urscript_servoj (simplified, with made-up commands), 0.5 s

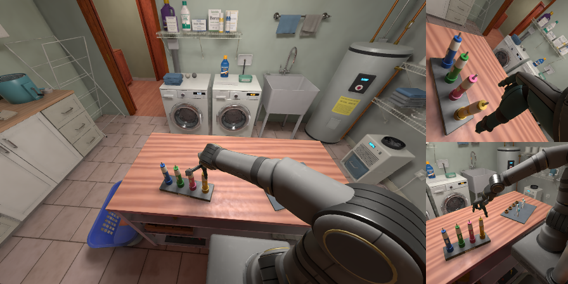R joints 81 8 123 123 -38 31 48, 389 240 220, 0 0 -100, 94 35 0, 59, tips 12 -9 103, 13 89 104, 5 36 63. Torso joints 587. Base. Camera 22 167 724, 73 6 -68, 9 -100 0
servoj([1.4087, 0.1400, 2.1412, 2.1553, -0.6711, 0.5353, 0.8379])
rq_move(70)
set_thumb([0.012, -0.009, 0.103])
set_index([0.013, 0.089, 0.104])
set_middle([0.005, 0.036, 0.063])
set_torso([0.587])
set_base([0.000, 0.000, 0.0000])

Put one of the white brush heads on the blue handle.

servoj([1.6659, 0.4209, 2.1686, 2.3514, -0.8932, 0.5214, 0.7706])
rq_move(191)
set_thumb([0.013, 0.020, 0.104])
set_index([0.013, 0.064, 0.105])
